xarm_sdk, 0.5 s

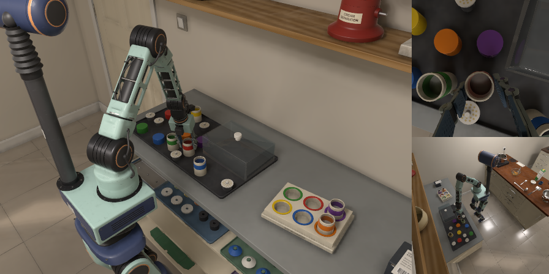R 475 209 862, 24 15 -96, 52 -85 0, 53. Base. Camera -310 -869 1865, 52 62 -59, 75 -66 -5
arm.set_servo_cartesian([474.9, 208.9, 862.1, -180.0, -16.4, 31.6])
arm.set_gripper_position(326)
base.move(0.0, 0.0, 0.0)

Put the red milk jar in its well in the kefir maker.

arm.set_servo_cartesian([475.2, 207.6, 903.5, -180.0, -16.4, 31.6])
arm.set_gripper_position(267)
base.move(0.0, -0.1, 0.0)
